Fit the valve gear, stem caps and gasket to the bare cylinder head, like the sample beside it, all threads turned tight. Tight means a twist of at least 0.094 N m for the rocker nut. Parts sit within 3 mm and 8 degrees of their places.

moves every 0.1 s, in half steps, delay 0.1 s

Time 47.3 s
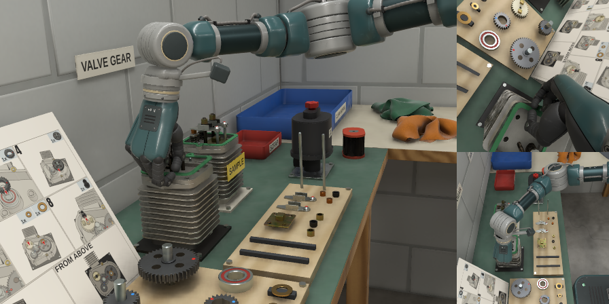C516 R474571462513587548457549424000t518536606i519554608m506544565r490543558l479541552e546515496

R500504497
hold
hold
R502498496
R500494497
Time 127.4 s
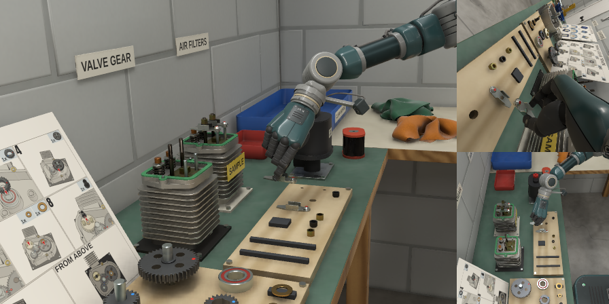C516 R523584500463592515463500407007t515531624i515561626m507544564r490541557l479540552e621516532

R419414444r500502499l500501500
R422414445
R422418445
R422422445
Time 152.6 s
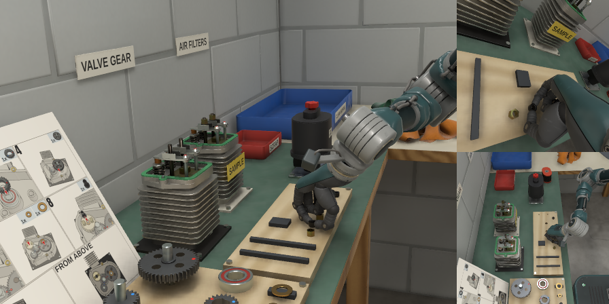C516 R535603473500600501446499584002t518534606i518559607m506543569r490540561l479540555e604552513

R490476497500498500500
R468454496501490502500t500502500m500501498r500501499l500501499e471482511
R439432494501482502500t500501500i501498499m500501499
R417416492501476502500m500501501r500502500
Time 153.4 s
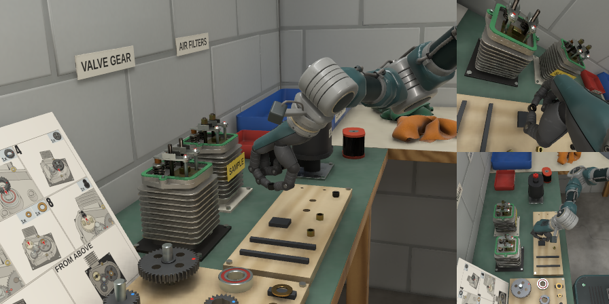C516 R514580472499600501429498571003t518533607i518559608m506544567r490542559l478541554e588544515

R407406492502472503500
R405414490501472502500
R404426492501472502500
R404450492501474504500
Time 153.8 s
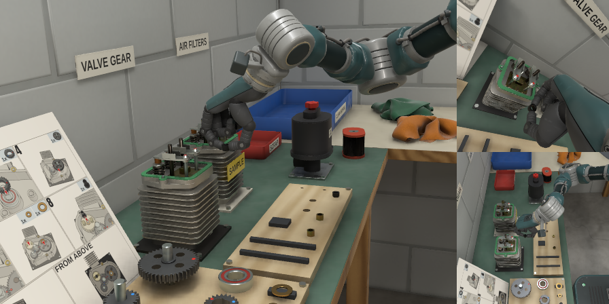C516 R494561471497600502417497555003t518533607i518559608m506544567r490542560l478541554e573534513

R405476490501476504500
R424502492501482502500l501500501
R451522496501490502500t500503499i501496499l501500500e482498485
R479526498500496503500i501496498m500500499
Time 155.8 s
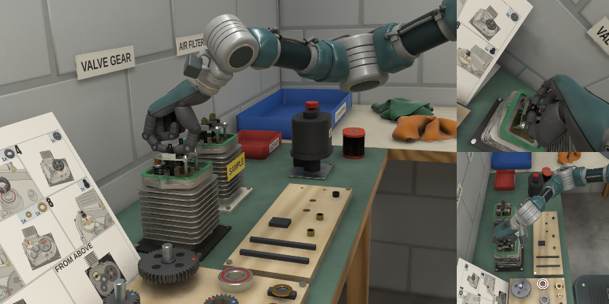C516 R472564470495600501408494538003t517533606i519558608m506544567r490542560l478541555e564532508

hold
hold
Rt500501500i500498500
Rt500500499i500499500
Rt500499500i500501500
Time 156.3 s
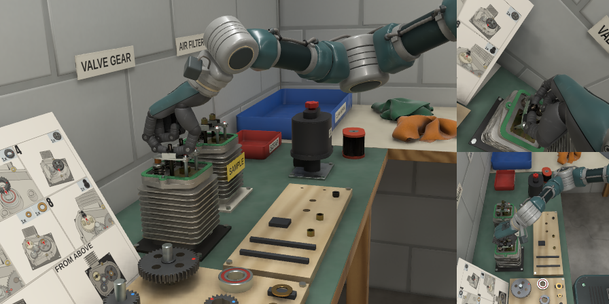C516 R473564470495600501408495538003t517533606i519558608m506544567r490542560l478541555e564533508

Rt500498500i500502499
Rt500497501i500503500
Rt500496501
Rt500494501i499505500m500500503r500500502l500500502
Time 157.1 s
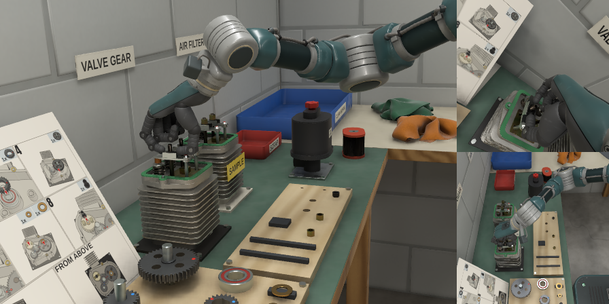C516 R472564470495600501408495538013t517527606i518565608m506543572r490542562l478541556e564532508

Rr499500502
R502492496t500499500r499500502
R502474496l500499501
R519460506500500500500t500501501r500499501
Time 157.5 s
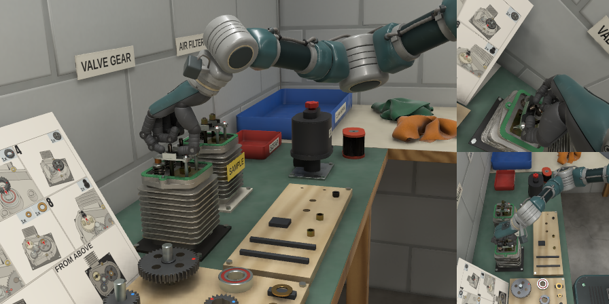C516 R473564470495600501408495538015t517525606i518566608m506544574r490542564l478541558e564532508

R549460522t500503500
R581474539t500503501r500499501l501500501
R600494549499500498500t500502500l501500501e587492561
R607516552
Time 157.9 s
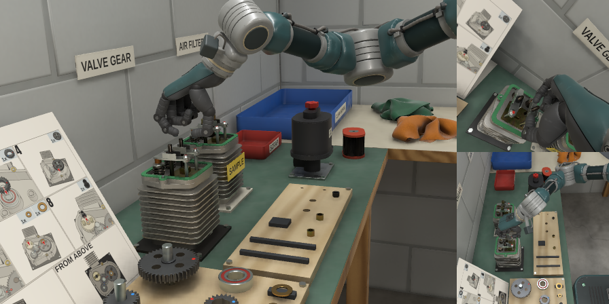C516 R479557473495600501408495538013t517526606i518566608m506544574r490541565l478540559e571530514

R606534550500500497500
R601548547
R597554544499500496500
R594558544
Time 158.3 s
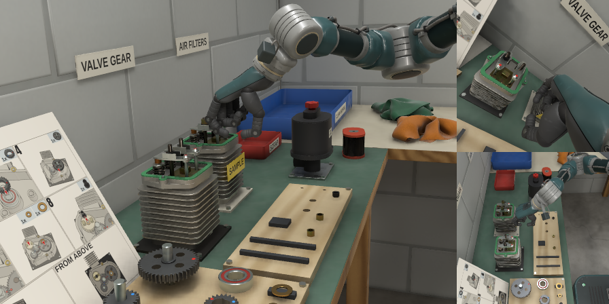C516 R503563485496600501408496538012t517528606i518566608m506544574r490540566l479540560e593530525

R591556543
R589554543
R585552541500498497500
R580550537
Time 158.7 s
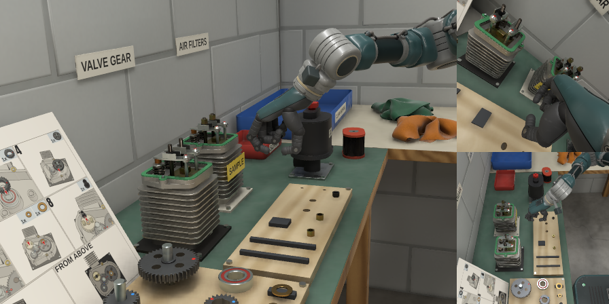C516 R522574495497600501408497538012t517528606i518566608m506544574r490540566l479540560e617525529

R576548535
R575544533499500498500
R572542533
R569542532
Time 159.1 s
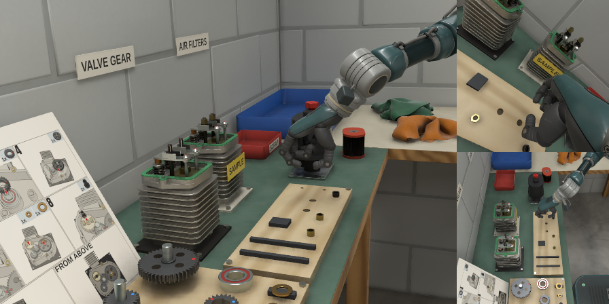C516 R538584502499600501407499537012t517528606i518566608m506544574r490540566l479540560e633515530

R566544532500502497500
R550542523
R529540509
R510530500
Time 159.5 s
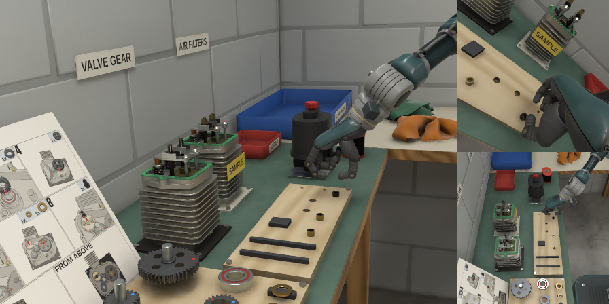C516 R552593509500600501407500538012t517528606i518566608m506544574r490540566l479540560e641507530

R502516499
hold
hold
hold
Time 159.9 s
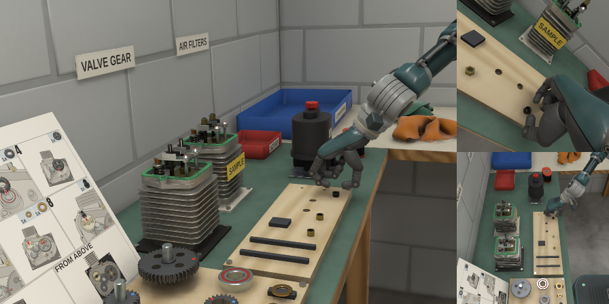C516 R553598510500600500407500538012t517528606i518566608m506544574r490540566l479540560e641508529

hold
hold
R499498498
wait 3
R502512496
R502524496
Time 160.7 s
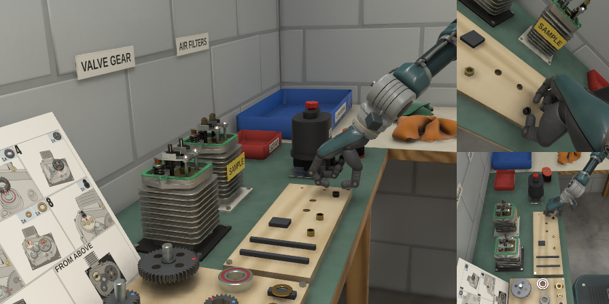C516 R552598510500600501407500538012t517528606i518566608m506544574r490540566l479540560e641508529

R502526496
R500518497
R500510497
hold
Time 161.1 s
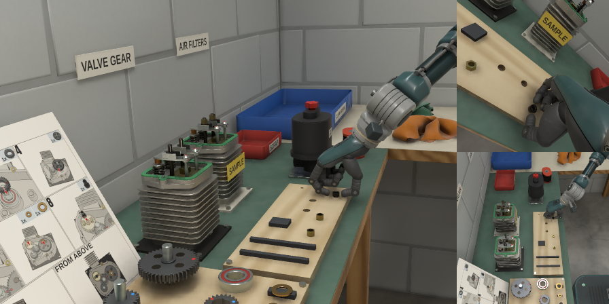C516 R552602510500600501407500538012t517528606i518565607m506544574r490540566l479540560e640511529

hold
Rt500504500i500496501
hold
Rt500504500i500495500
R503502498t500503500i500500501
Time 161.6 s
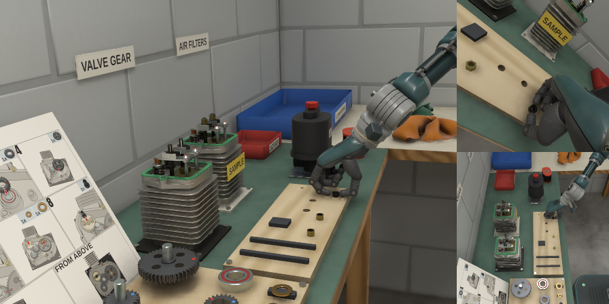C516 R552602510500600501407500538007t517531606i518563608m506544574r490540566l479540560e640512529

Ri500501500
Rt500502500i500501500
Rt500502500
Rt500503500
hold
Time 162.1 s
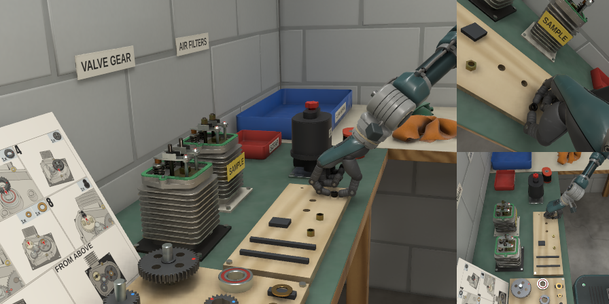C516 R552602510500600501407500538005t517534606i518564607m506544574r490540566l479540560e640512529

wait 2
Rt500498499i500498500
Rt501500498i501496499m500500497r500500497l500500498
hold
Rt500502499m500500497l501500497
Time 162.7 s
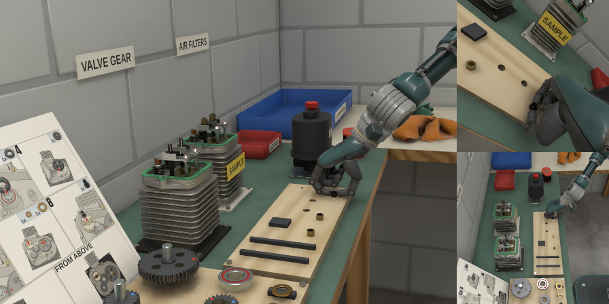C516 R552602510500600501407500538004t517535606i518563607m506544573r490540566l479540559e640512529

Rm500500497r500500497
Rm500500497l501501498
Rm500500497r500500497l500500498
Rt501502499m500500497r500500497l500500498
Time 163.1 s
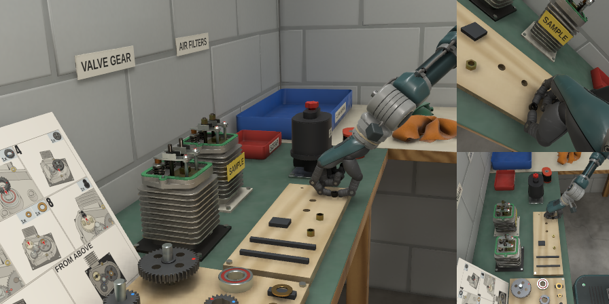C516 R553603510500600501407500538003t518535605i519562607m506544569r490540562l479540556e640512529

R498492497m500500497l500500498
R491478494r500501498l500501498
R471460486i500497499m500501498
R443446474501500502500t500501500i500499500m500501500r500502499
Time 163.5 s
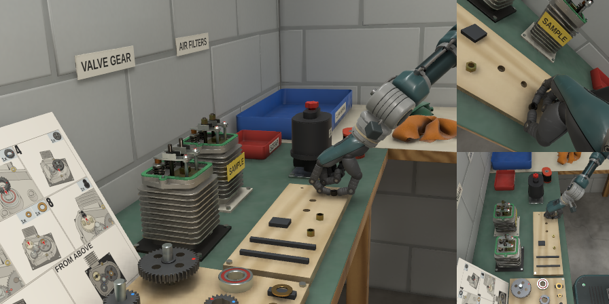C516 R552601509500600500407500538002t518536605i519562607m506544565r490540559l478540554e640511529

R422434465m500500501r500501500l501500500e456530507
R410428463501498502500m500499502r500500501l501500501
R408426462m500499502
R408426459501500502500m500500502r500500501
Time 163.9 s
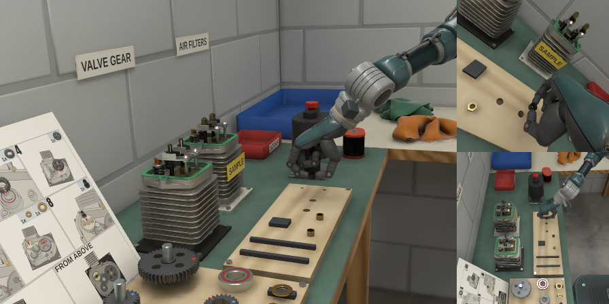C516 R540590504499600501408499538003t518535606i518562607m506544566r490542558l479541553e632517530

R411422460
R411422460501500502500
R411424460
R411424460501500504500e396510485
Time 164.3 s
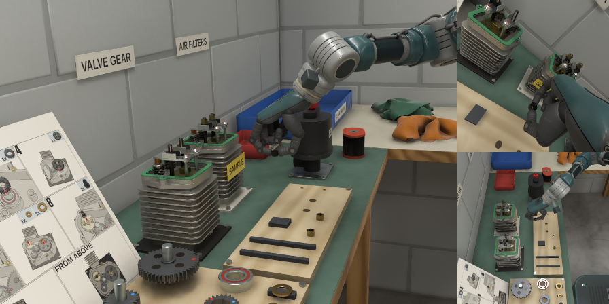C516 R518573496499600501407498538003t518535606i518562607m506544568r490541560l479541554e613526529

R411430460
R412438461
R412452461501500502500
R415468462
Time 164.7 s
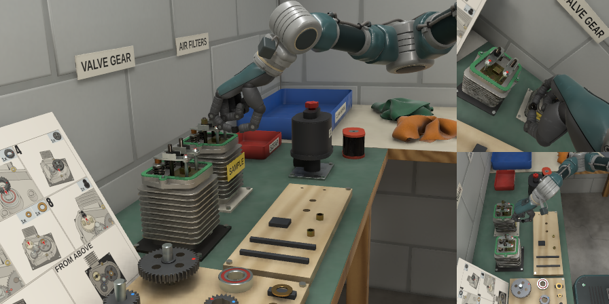C516 R502560489497600501408497538003t518535606i518562607m506544568r490541560l479541554e591527525

R418484462
R419494464501500502500
R435508470
R462522480
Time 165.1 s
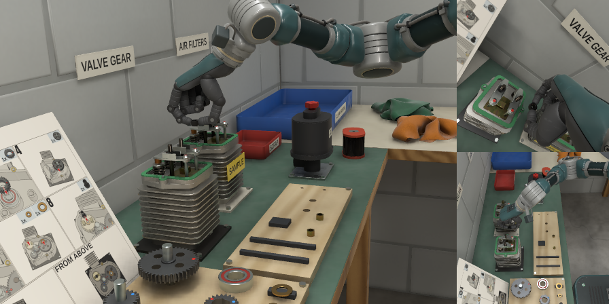C516 R482554481497600501408497538003t518535606i518562607m506544568r490541560l479541554e573528516

R487524492i500498499r500500501l500499501
hold
R502502499t499501500
R500500497501500502500
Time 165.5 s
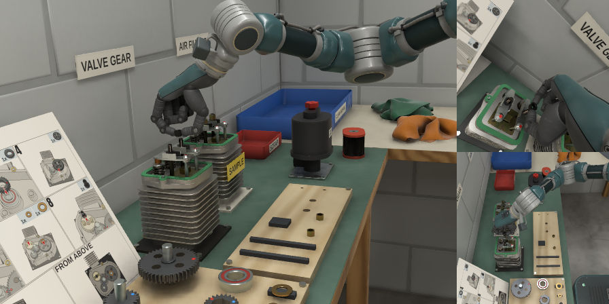C516 R476558479496600502408496538003t518535606i518562607m506544568r490541560l479540555e569529513

hold
hold
hold
R505504497
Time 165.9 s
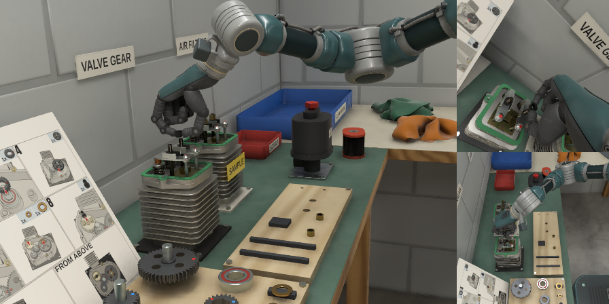C516 R476558479496600502408495538003t517535606i518561607m506544568r490541561l478540555e569530513

R508510497499500498500
R506518498e507502503
R502522499e506502501
R500522497
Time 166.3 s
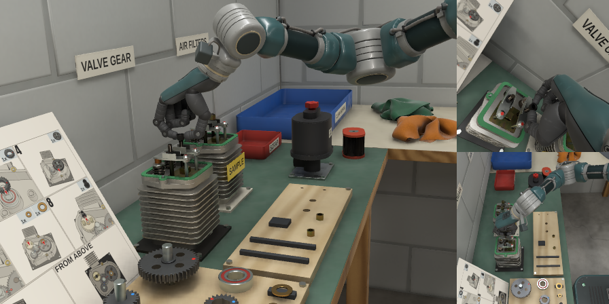C516 R477560479497600501408496538003t517535606i518561607m506544568r490541561l478540555e570530513

R502518496
hold
hold
hold
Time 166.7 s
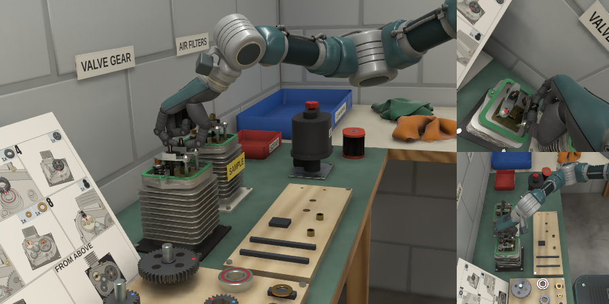C516 R477564479497600501408496538003t517535606i518561607m506544568r490541561l478540555e571531513

hold
Ri500499500
Rt500501500i500499500
Rt500499500i500501500
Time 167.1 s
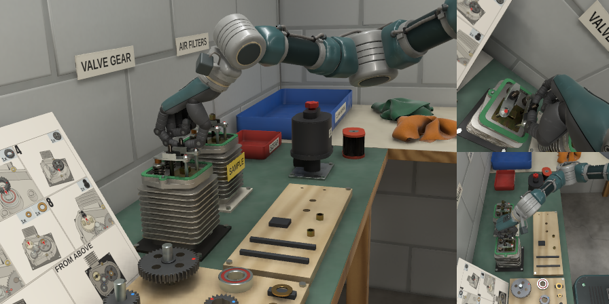C516 R477564479497600501408496538003t517535606i518562607m506544568r490541561l478540555e571531513

Rt500498501i500502500
Rt500497500i500503499
R500500497t500496502i500503500
Rt500496500
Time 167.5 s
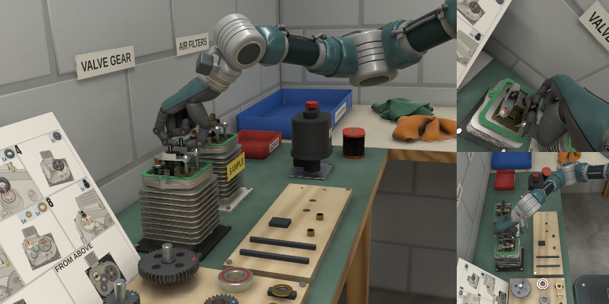C516 R477564479497600501408496538005t517533607i518563607m506544568r490541561l478540555e571531513

hold
Rt500497500
hold
Rt500498500
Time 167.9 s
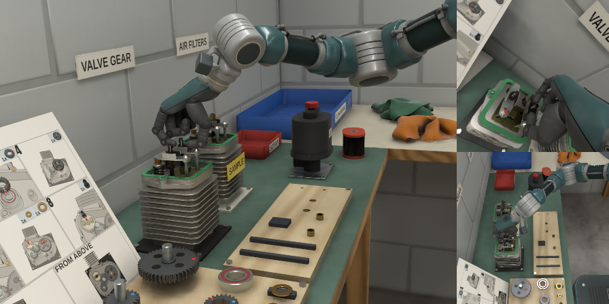C516 R477564479497600501408496538009t517530606i518565607m506544568r490541561l478540555e571531513

hold
R502490496
R502474496
R517454493500498500500m500500501r500500501l500500501
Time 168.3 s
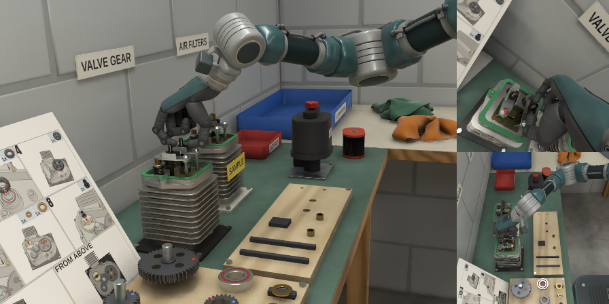C516 R477564479497600501408497538010t517529606i518565607m506544568r490541561l478540555e571531513

R544442486500494500500m500500504r500500502l500500502
R574458480500490500500m500500505r500499503
R595492475500488500500r500499503l500500502
R603534472500486497500m500500503r500499503e568512531
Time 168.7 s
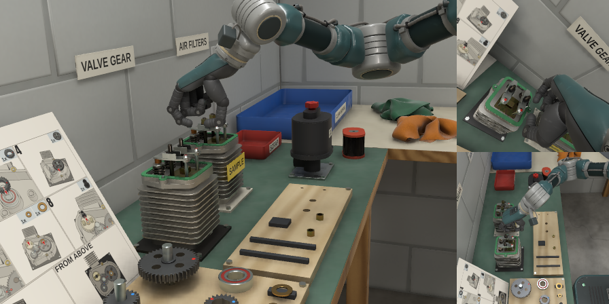C516 R485554477496600501406496534011t517529606i518565607m506544571r490541562l478540557e574528517

R597562471500486497500l500500502
R587578474499488496500i499501500r500500502
R580582475498488497500
R574580477499488498500l501499501
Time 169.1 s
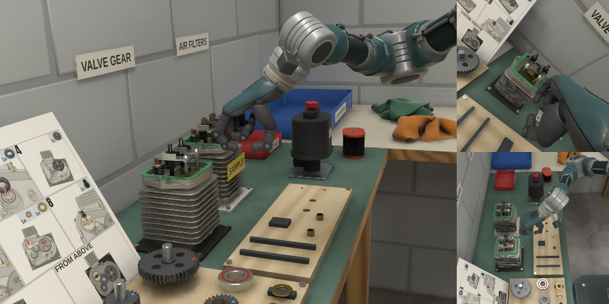C516 R505565472498600501403497525011t517529606i518566607m506544574r490540565l478540559e588532522

R573574478500488497500
R569568481500490497500t500499500
R565566481500490500500
R561564482500492500500e552504505
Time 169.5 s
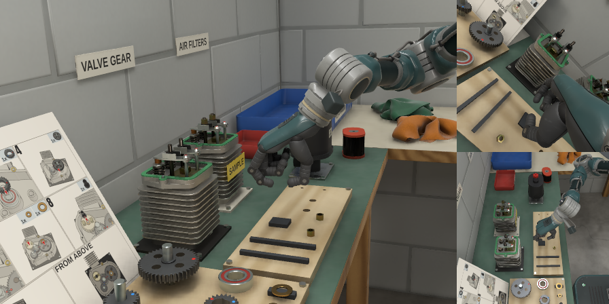C516 R521582467499600501401499517012t517528606i517566607m506544574r490540566l479539560e602537523

R556562483499492498500
R544556486499494498500
R523548491500496500500
R508532497
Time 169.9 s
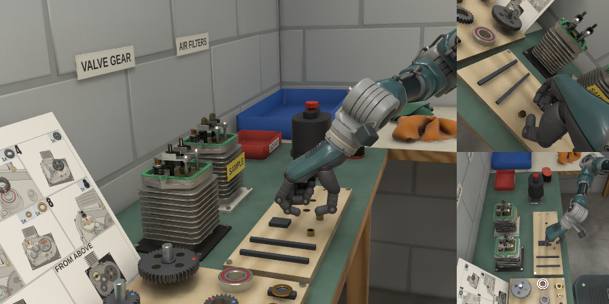C516 R532595464500600500401500511012t517528606i517566607m506544574r490540566l479539560e611539523

R500514497
hold
hold
hold
R502512499502500499500
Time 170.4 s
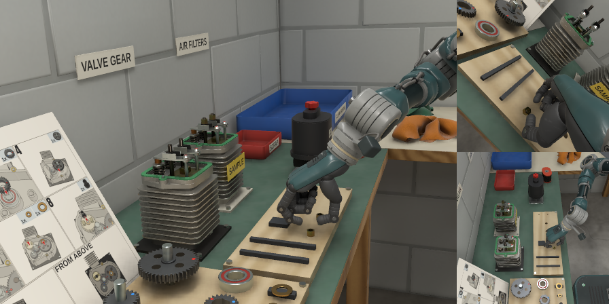C516 R532598464499600500401499511012t517528606i517566607m506544574r490540566l479539560e612540522

R502524499
R502526496
R500520497
hold
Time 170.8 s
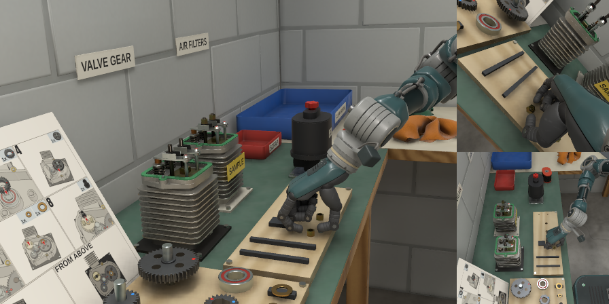C516 R532602464500600501401500511012t517528606i517566607m506544574r490540566l479539560e613541522

hold
R502500496
Ri500500501
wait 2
Rt500504500i500495500
hold
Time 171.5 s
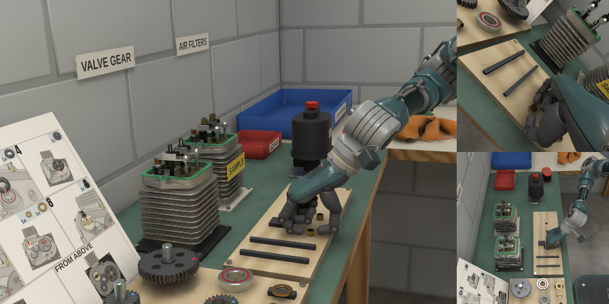C516 R532603464500600501401500511012t517528606i517566608m506544574r490540566l479539560e613542521

hold
Rt500502500i500495500
hold
Rt500502500i500496500
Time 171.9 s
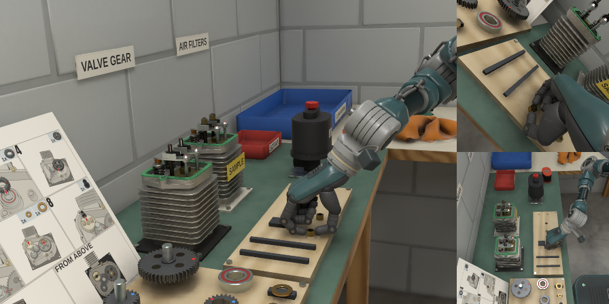C516 R532603464500600501401500511005t517532606i518560607m506544574r490540566l479539560e613542521

Rt500503500i500495500
Rt500499500i500499500
Rt501501499i501498499m500500498r500500498l500500499
Rt501502498i501497498m500500497r500500497l500500497
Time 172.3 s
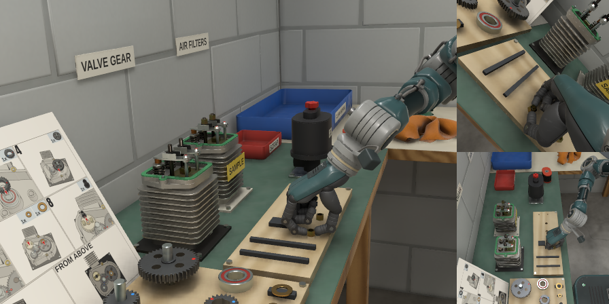C516 R532603464500600501401500511004t517532606i518558608m506544574r490540566l479539560e613542521

Rt501504498m500500497l501500497
Ri500496499m500500497r500500497
Rt500503499m500500497r500500497l501501497
Rm500500497
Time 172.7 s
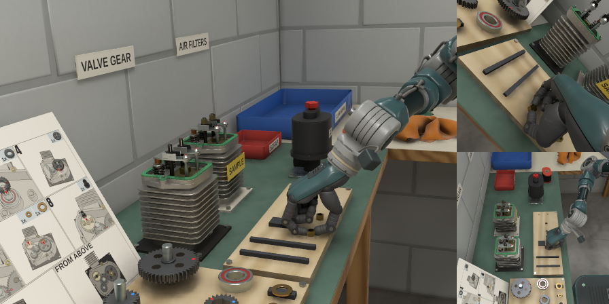C516 R532603464500600501401500511002t518534605i519558607m507544571r490540563l479539557e613542521

Rm500500497r500500497l500500498
R497492500m500500497l500501498
R492476499
R470454499i501496498m500501498r499501498
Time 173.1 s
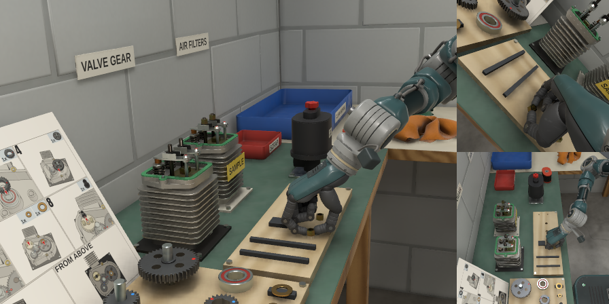C516 R532602464500600501401500511002t518534606i518558608m507544566r491540560l479540553e613542521

R444432500501498502500
R422418503501496502500e436478506
R411410506501496502500e426470506
R410406507501496502500r500502499l500501499
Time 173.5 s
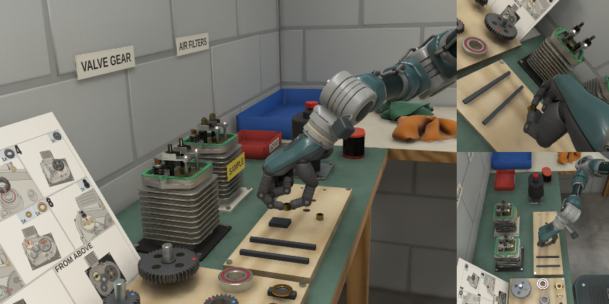C516 R519588465499600501400499509002t518534606i519558608m507545565r490541558l479541553e604539522

R410402504500496503500
R412404503500496503500
R410406504
R410414504500498503500
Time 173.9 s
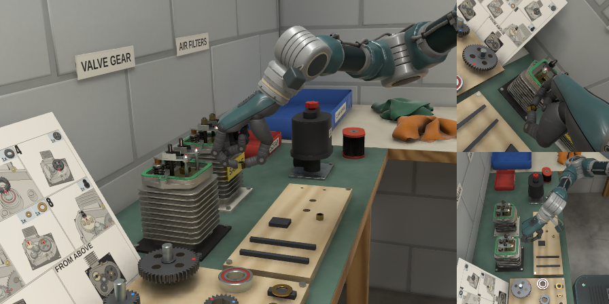C516 R500568467498600501400498507002t518534606i519558608m507545565r490542557l479542552e588533521

R409426505501496504500
R409450505e435470477
R409474505500498503500
R425500504500498503500
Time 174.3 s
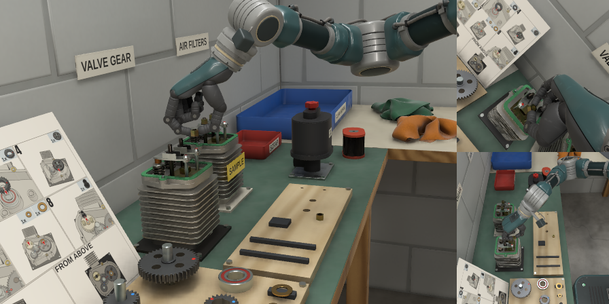C516 R481555468497600501400497505002t518534606i519558608m507545565r490542557l479542552e573527517

R452522502
R480526499
hold
R503502498501500502500
